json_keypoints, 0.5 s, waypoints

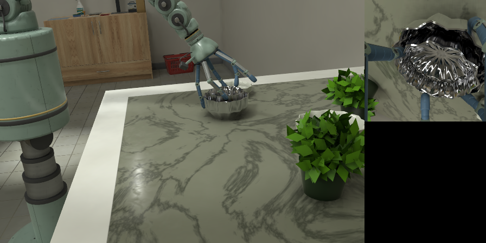R 412 -619 91, 29 -45 -84, 94 28 17, 86, tips 0 -58 191, 103 -33 189, 38 52 191, -15 20 188, -103 -33 190. Camera -585 -1264 446, 70 61 -36, 64 -77 -7
{"arm": {"points": [377.5, -564.1, 191.9, 361.8, -633.6, 81.8, 461.7, -603.7, 99.5], "thumb": [0.0, -58.1, 191.0], "index": [102.8, -33.4, 188.7], "middle": [37.6, 51.7, 191.0], "ring": [-14.8, 20.4, 187.8], "little": [-103.0, -33.5, 189.6]}}

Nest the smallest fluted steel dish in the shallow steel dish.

{"arm": {"points": [377.5, -565.6, 193.7, 368.7, -633.1, 84.8, 454.8, -607.3, 100.1], "thumb": [0.0, -46.1, 190.0], "index": [102.5, -33.3, 188.8], "middle": [28.6, 38.7, 191.0], "ring": [-15.1, 20.0, 187.8], "little": [-102.8, -33.7, 189.6]}}
